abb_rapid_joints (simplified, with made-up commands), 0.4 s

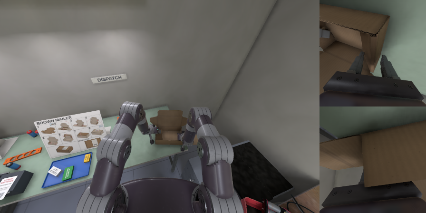R joints -1 54 29 98 2 -42 0, 525 -185 27, 65 -1 -76, 2 100 1, 7. L joints -12 57 12 98 -40 -23 49, 535 28 55, 43 -35 -83, 15 94 -32, 49. Torso joints 785. Base. Camera 23 0 845, 72 0 -69, 1 -100 0
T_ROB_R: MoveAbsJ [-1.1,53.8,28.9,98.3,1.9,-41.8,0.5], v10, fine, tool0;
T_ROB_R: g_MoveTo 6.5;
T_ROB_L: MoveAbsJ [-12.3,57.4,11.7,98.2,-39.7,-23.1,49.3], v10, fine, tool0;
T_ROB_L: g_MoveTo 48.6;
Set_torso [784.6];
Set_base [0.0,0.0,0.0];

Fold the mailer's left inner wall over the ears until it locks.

T_ROB_R: MoveAbsJ [-1.7,55.2,29.3,97.3,3.2,-43.6,-0.1], v20, fine, tool0;
T_ROB_R: g_MoveTo 0.0;
T_ROB_L: MoveAbsJ [-23.6,56.1,20.1,95.2,22.4,-27.7,-0.6], v150, fine, tool0;
T_ROB_L: g_MoveTo 39.8;
Set_torso [783.8];
Set_base [0.1,-0.1,0.0];
